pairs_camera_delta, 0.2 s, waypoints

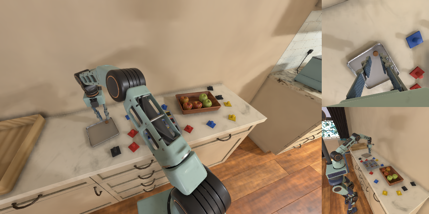R -368 63 770, 0 73 68, 95 -21 23, 30. Base. Camera 637, 0 -73 -68

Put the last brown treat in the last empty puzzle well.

position x=+1 y=+14 z=+16 rotation rx=-0.3 ry=+0.3 rz=+0.2 | base forward=+0 left=+0 turn_left=+0.0
